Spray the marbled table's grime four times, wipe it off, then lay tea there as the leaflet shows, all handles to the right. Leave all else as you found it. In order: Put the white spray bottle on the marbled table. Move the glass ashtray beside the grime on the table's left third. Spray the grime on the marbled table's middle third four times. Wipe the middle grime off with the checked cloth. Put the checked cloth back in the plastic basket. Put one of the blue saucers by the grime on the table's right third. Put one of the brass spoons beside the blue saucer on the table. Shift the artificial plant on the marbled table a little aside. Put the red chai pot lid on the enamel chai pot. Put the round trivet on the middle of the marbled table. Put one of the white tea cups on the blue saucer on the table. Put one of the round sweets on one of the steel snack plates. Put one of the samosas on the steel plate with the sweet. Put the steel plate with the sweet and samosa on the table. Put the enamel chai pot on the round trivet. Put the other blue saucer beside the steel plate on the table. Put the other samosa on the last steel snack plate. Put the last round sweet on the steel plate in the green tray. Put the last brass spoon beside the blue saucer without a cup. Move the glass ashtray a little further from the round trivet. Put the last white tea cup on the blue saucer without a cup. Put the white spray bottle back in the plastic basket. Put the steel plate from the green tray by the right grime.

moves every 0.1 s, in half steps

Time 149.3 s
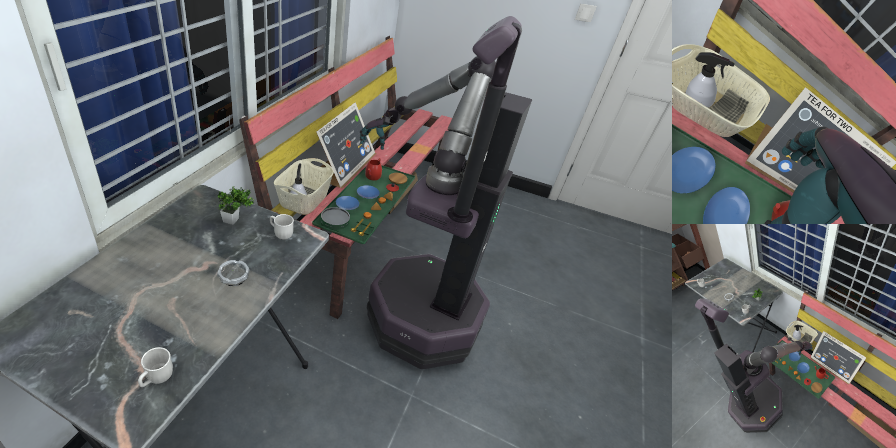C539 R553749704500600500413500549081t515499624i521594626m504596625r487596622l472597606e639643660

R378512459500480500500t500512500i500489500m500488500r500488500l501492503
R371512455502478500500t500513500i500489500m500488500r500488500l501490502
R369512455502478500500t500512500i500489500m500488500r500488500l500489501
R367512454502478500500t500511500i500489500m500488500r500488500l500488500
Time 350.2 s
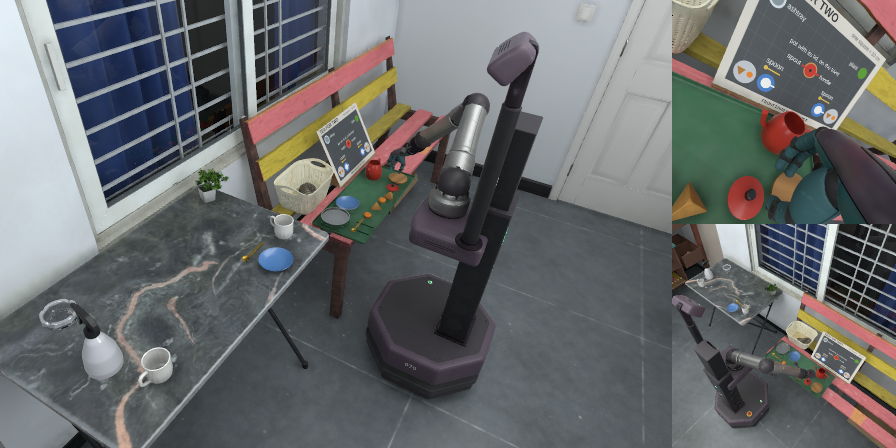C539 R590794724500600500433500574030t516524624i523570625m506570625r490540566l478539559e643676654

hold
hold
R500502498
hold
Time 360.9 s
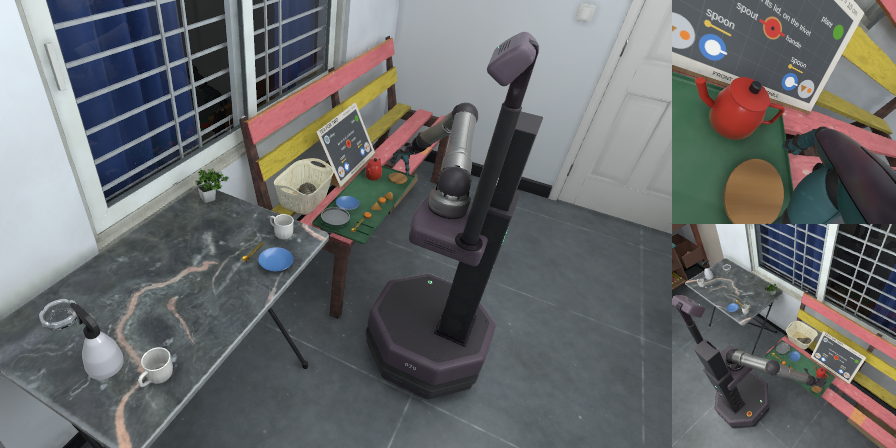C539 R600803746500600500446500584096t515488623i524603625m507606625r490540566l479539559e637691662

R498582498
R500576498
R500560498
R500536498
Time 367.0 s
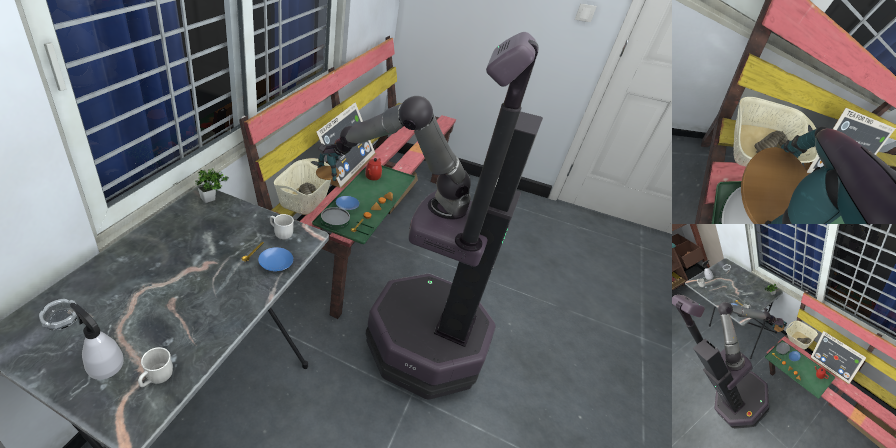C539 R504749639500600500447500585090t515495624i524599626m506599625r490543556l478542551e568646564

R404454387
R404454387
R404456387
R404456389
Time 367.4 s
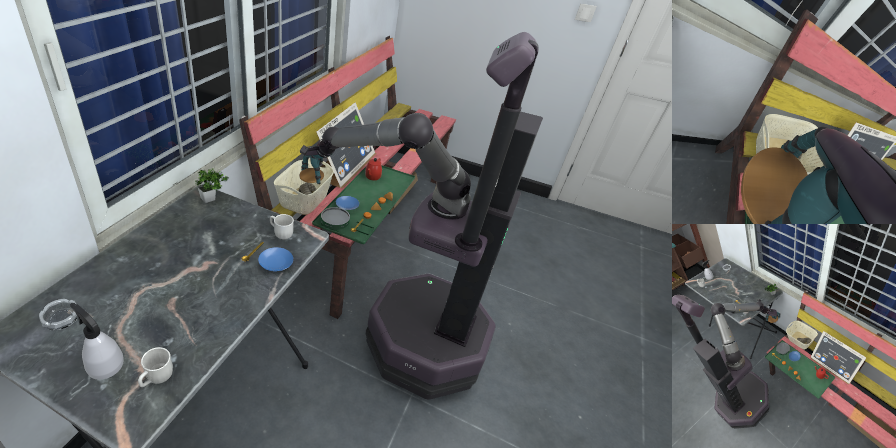C539 R489742622500600500447500585090t515495624i524599626m506599625r490543556l478542551e567653548

R404456389e487550436
R405456389e483552445
R409456394
R420462407
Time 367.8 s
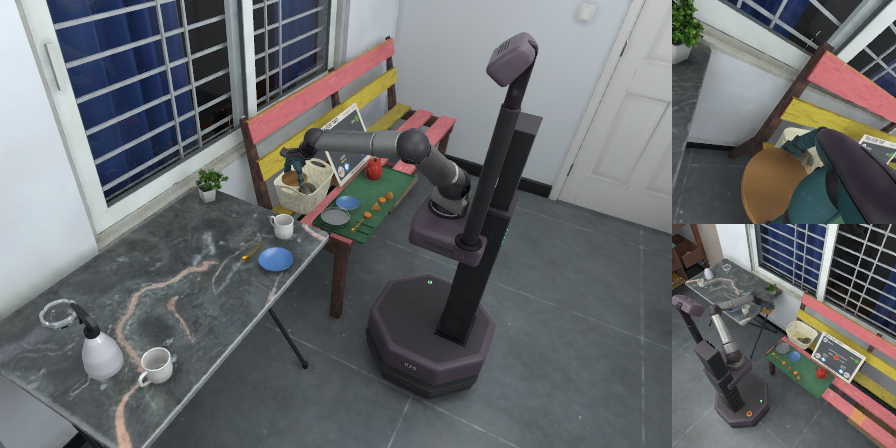C539 R473735605500600500447500585090t515495624i524599626m506599625r490543556l478542551e565661539

R438470427
R461480453
hold
hold
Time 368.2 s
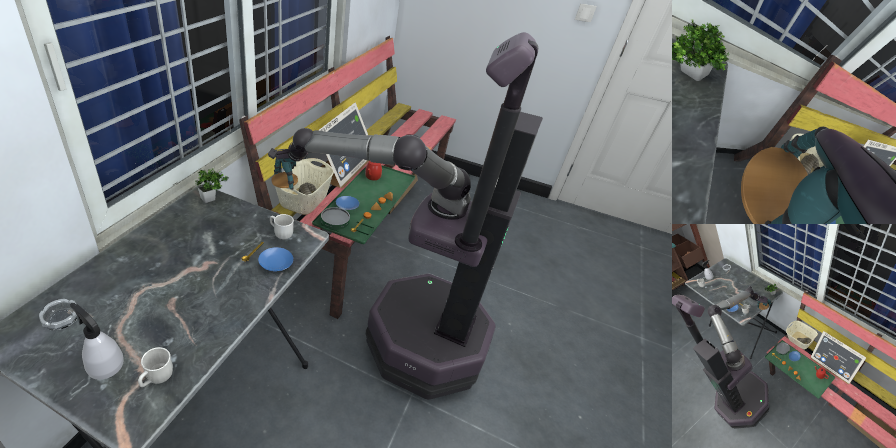C539 R467733597500600500447500585090t515495624i524599626m506599625r490543556l478542551e563665537

hold
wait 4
R503498503
hold
Ri498492501m501493500
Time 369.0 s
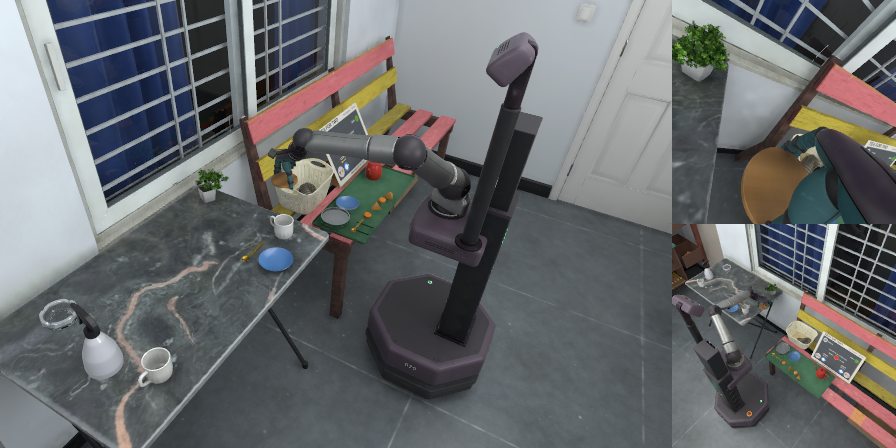C539 R467732597500600500447500585090t515495624i524599626m506599625r490543556l478542551e563665537

hold
hold
hold
B500501500
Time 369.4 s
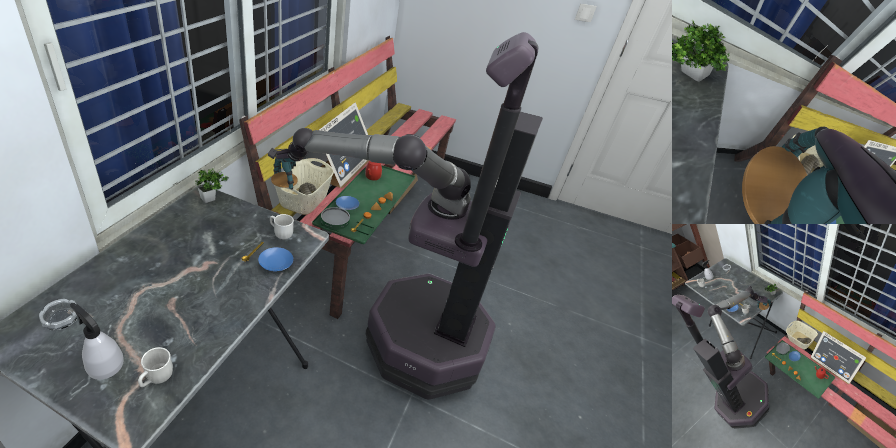C539 R467732597500600500447500585089t515495625i523599626m507599625r490543556l478542551e562665537

B500505500
B501512500
B503520500
B504528500
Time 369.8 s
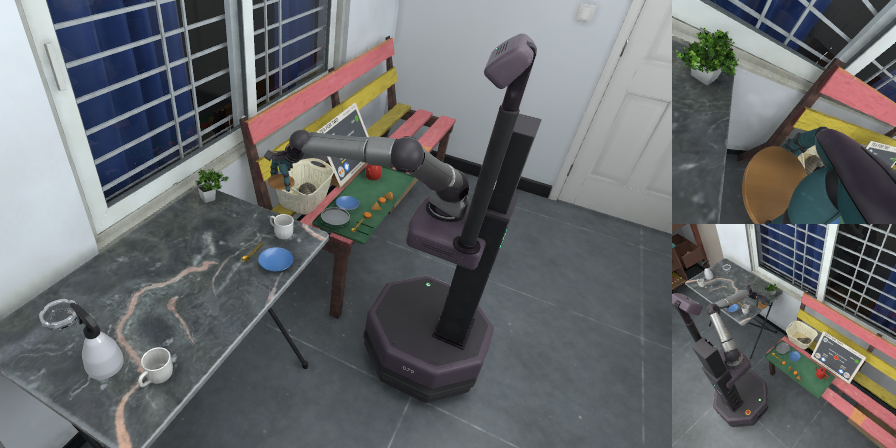C539 R464732593500600500447500585089t515495625i523599626m507599625r490543556l478542551e560665533

B504536500
B504543500
B505549500
B506554500
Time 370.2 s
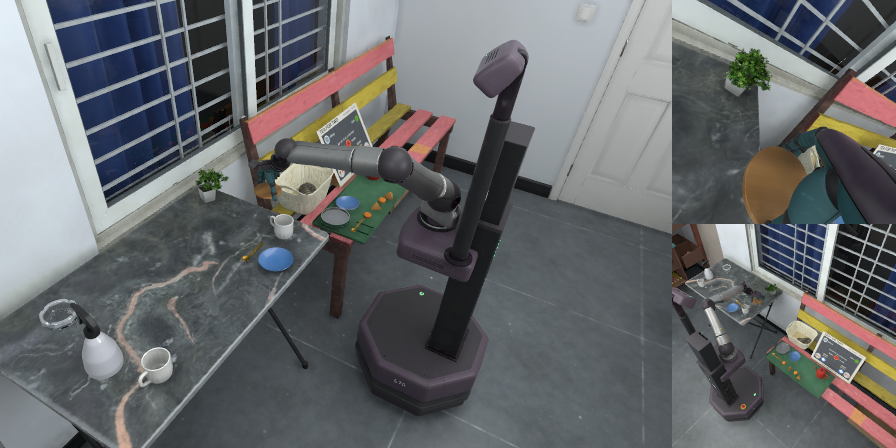C539 R452732576500600500447500585089t515495625i523599626m507599625r490543556l478542551e550665518

B507559500
B507562500
B508565500
Rt500516502i500491502 B508568500
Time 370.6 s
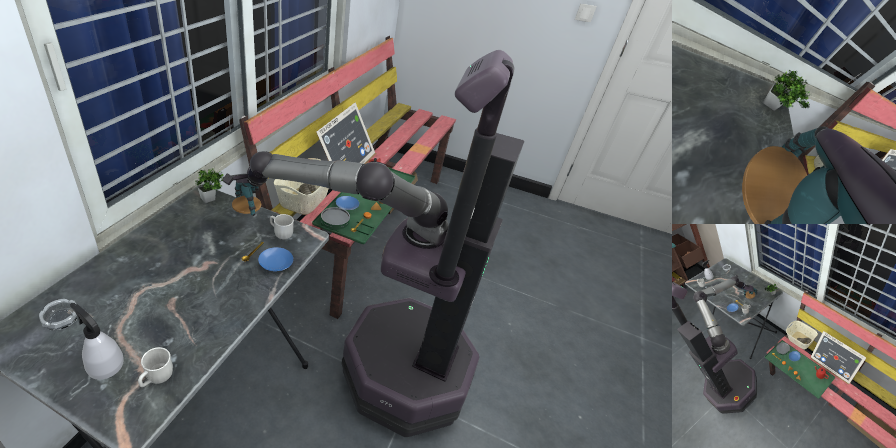C539 R439732556500600500447500585089t515495625i523599626m507599625r490543556l478542551e535665496

B508569500
B507569500
B507568500
B507567500
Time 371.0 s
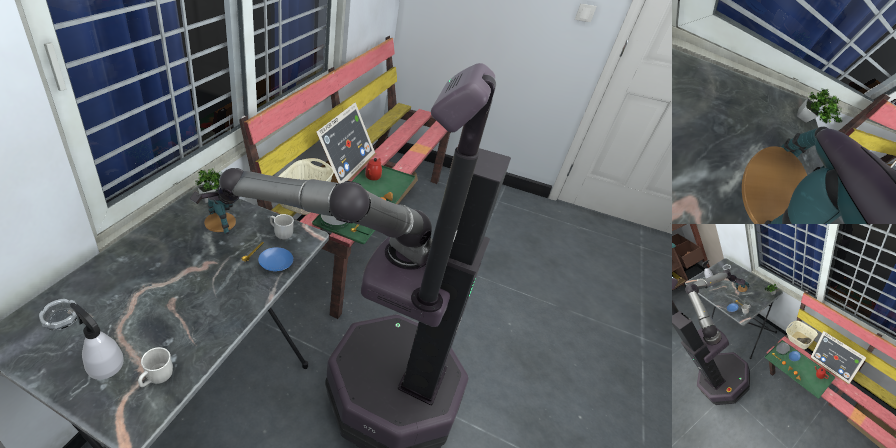C539 R422732531500600500447500585089t515495624i524599626m507599625r490543556l478542551e518665471

B508564500
B507560500
B506555500
B505550500
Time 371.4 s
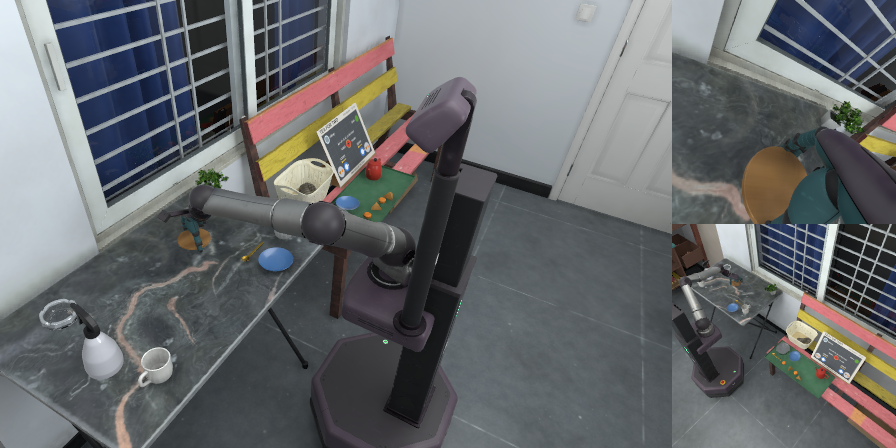C539 R407733509500600500447500585089t515495624i524599626m507599625r490543556l478542551e503664449

B505544500
B505537500
B504530500
B503523500
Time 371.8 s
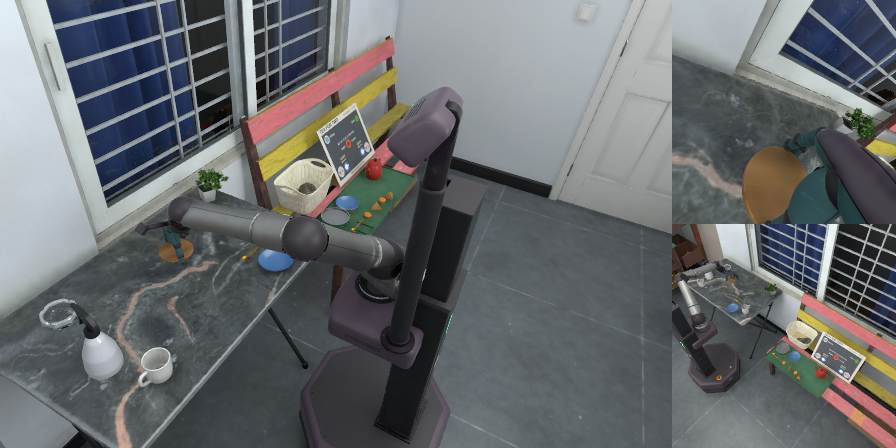C539 R397733494500600500447500585089t515495624i524599626m507599625r490543556l478542551e493664435

B501515500
B500507500
hold
hold
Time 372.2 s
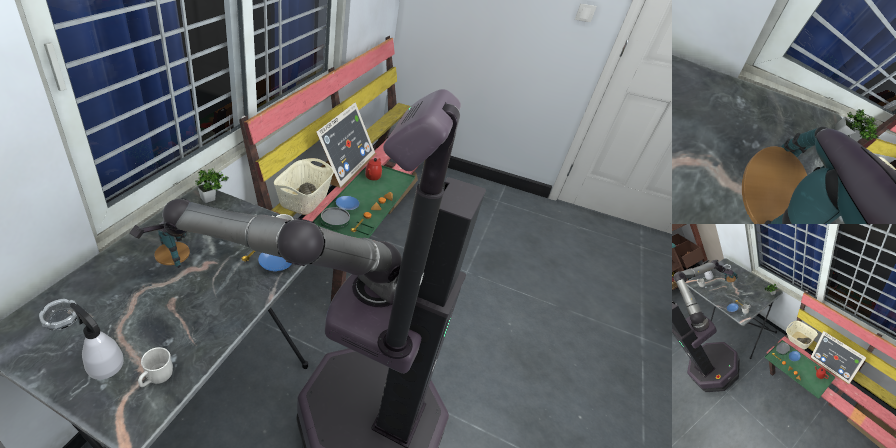C539 R395732492500600500447500585089t515495624i524599626m507599625r490543556l478542551e491664432

hold
hold
R502522500
R502548502t501516502m499492500
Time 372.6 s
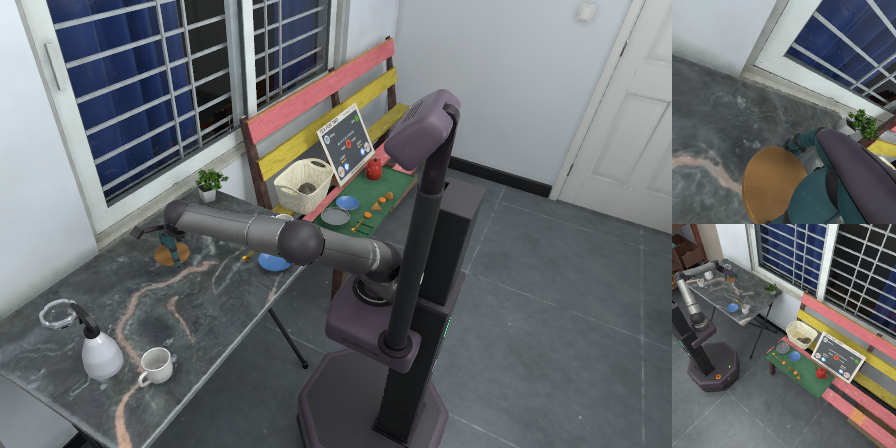C539 R395734492500600500447500585089t515495624i524599626m507599625r490543556l478542551e491665432

R502582502
R502602502
R502602500
R503590503
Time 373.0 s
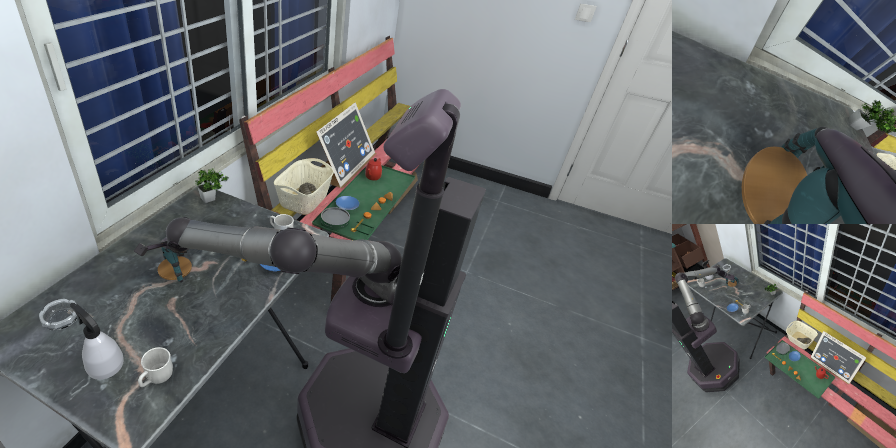C539 R395749492500600500447500585089t515495624i523599626m506599625r490543556l478542551e487670430

R504568501
R504548501
R502528500
hold
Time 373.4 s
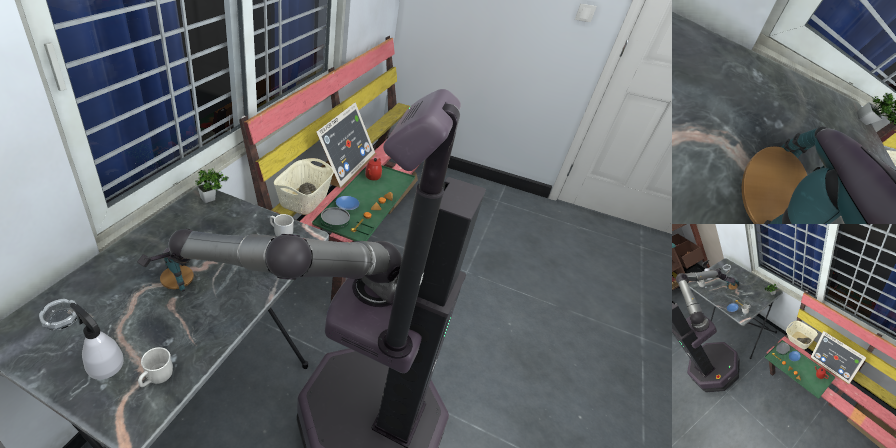C539 R395757492500600500447500585089t515495624i523599626m506599625r490543556l478542551e485674430

R502504500
hold
hold
hold
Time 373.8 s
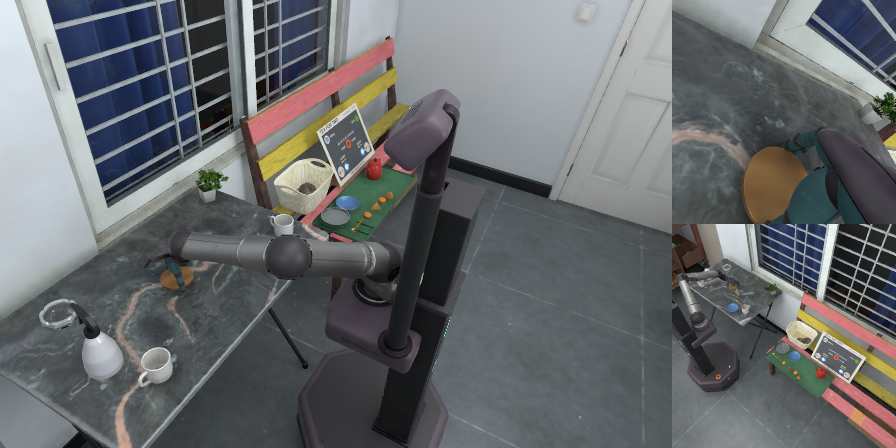C539 R395757492500600500447500585089t515495624i523599626m506599625r490543556l478542551e485674430

Rt500512502i499493502m501495501
Rt500504501i500498501m500498501
Rt500499500i500501500m500501500
Rt500497500i500502500m500503500
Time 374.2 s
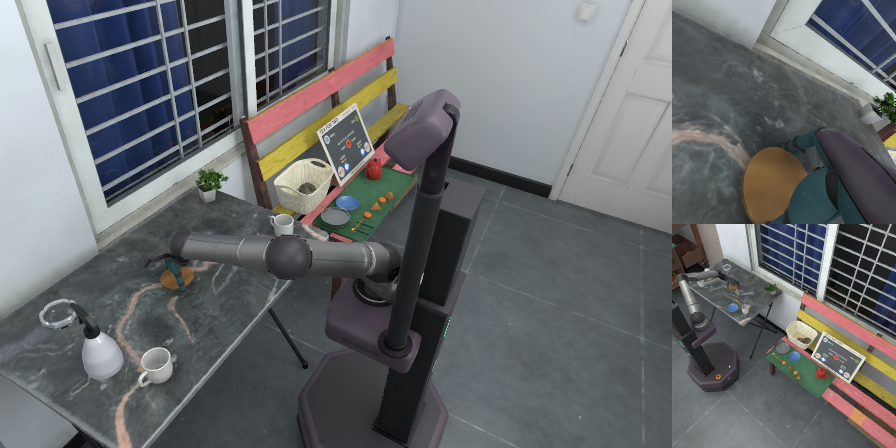C539 R395757492500600500447500585093t515493624i524601626m506600626r490543556l478542551e485674430

Rt500496499i500503499m500505499
Rt500495499i500504499m500506500r500498504l500498504
Ri500505498r500499504l500499503
Rr500498507l501498506
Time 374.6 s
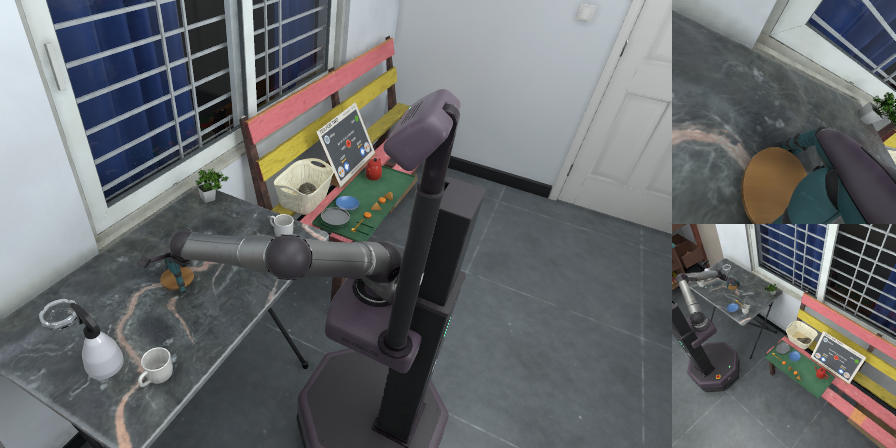C539 R395757492500600500447500585096t515488623i524605625m506606626r490542559l478540554e485674430

Rl501499503
Rr500500504l500500502
Rr500500502l500500502
Rr500500502
hold
Rr500500502l500500502
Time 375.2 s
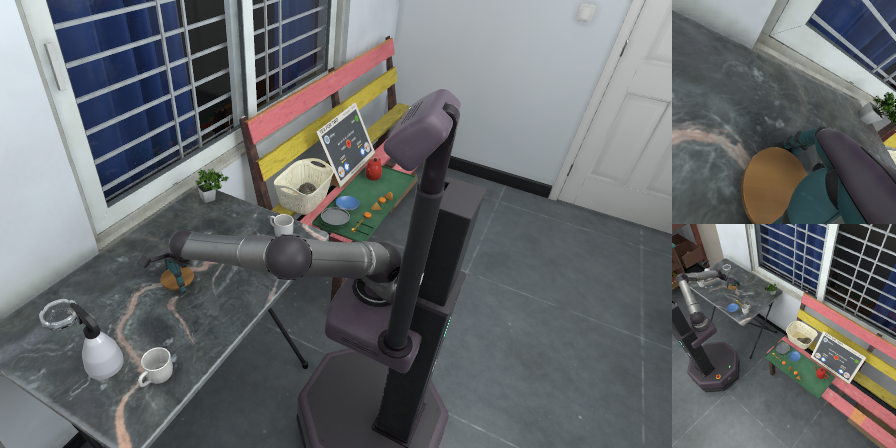C539 R395757492500600500447500585096t515487623i524606624m506606626r490541566l478539559e485674430

hold
hold
hold
Rl501500500
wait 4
R502494500
R502470500
R502440498
R506412483500502500500e529474490
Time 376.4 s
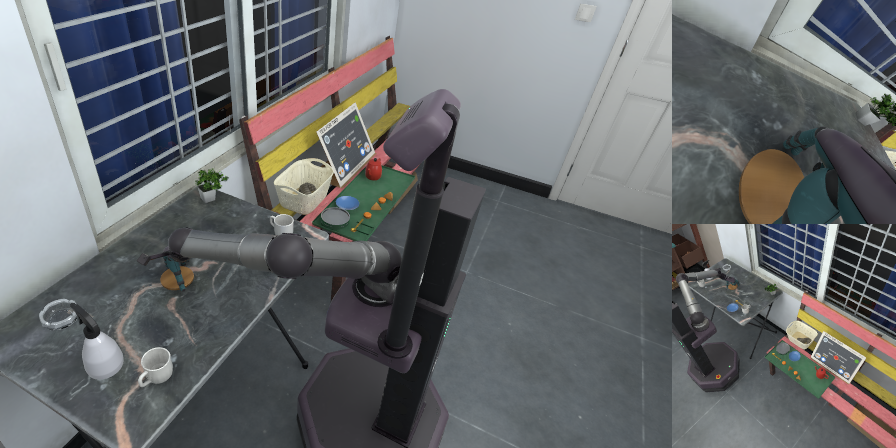C539 R395754492500600500447500585096t515487623i524606624m506606626r490541566l479539559e486672430

R509398459500504500500
R513412421500506500500
R518434389500506500500
R523458368500508500500
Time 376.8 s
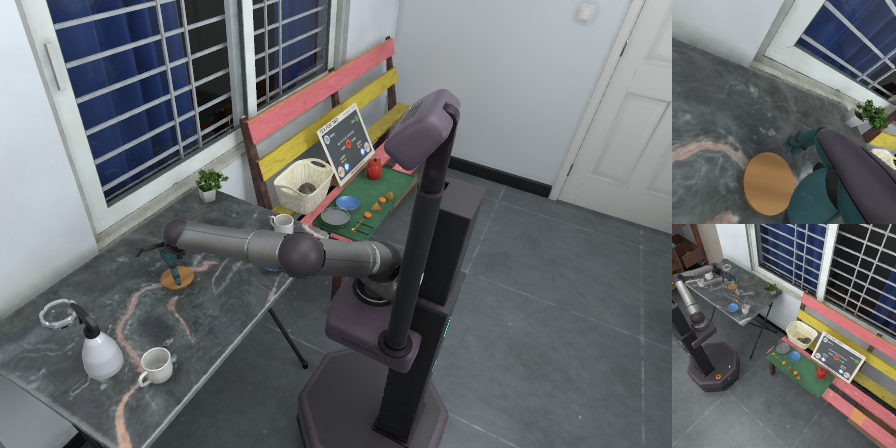C539 R396740482500600500449500586096t515487623i524606624m506606626r490541566l479539559e493669425

R523470356
R524476352500508500500
R524480352500506500500
R525482350500508500500
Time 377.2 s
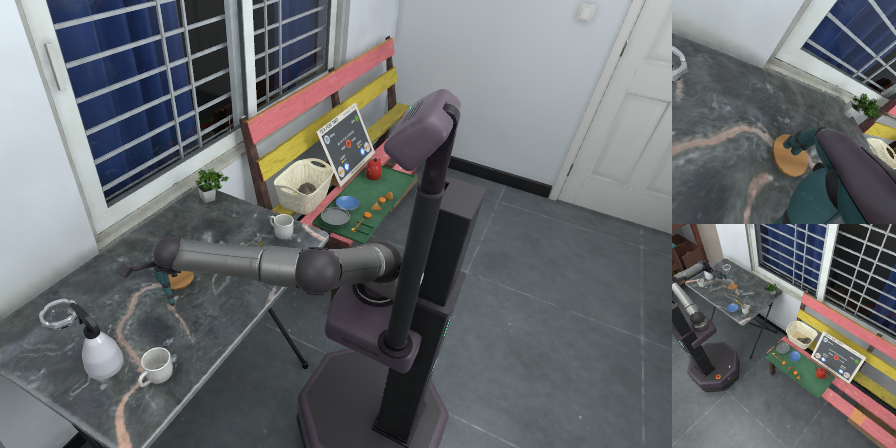C539 R400736459500600500452500588096t515487623i524606624m506606626r490541566l479539559e501671416

R525484350e539532453
R527486350500506500500
R527484350500506500500
R524484352498508500500
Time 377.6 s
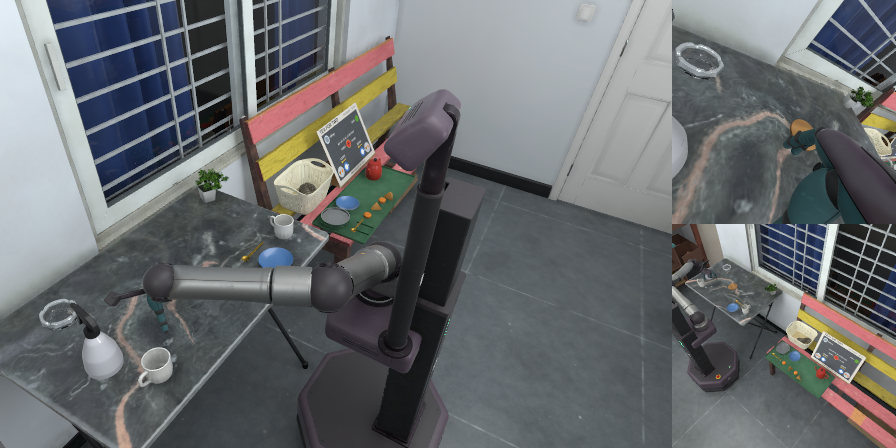C539 R403734436499600500455499589096t515487623i524606624m506606626r490541566l479539559e507676409

R524484354
R522488372498506498500
R518490398
R512494435
